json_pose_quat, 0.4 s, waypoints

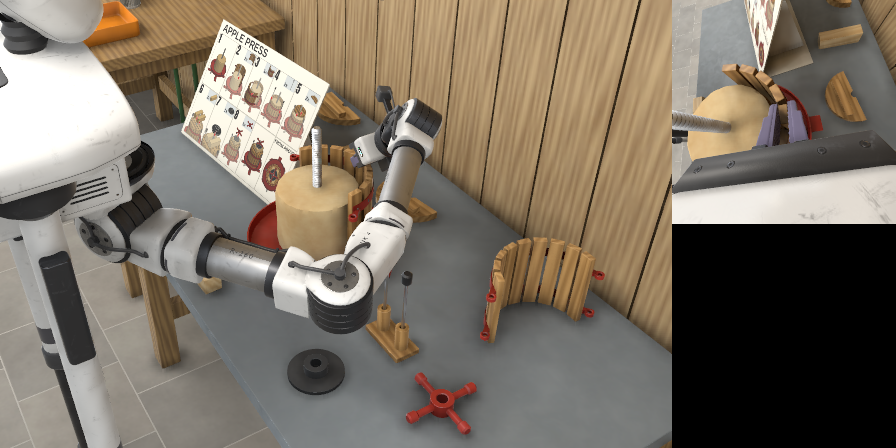R 731 76 215, -2 71 -70, 100 2 -1, 12. Base. Camera 11 -989 1048, 42 67 -61, 85 -53 0
{"arm": {"position": [0.731, 0.076, 0.215], "rotation": [0.277, -0.646, -0.659, -0.267], "gripper": 0.012}, "base": [0.000, 0.000, 0.000]}

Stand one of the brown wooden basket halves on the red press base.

{"arm": {"position": [0.731, 0.076, 0.210], "rotation": [0.278, -0.647, -0.659, -0.264], "gripper": 0.000}}
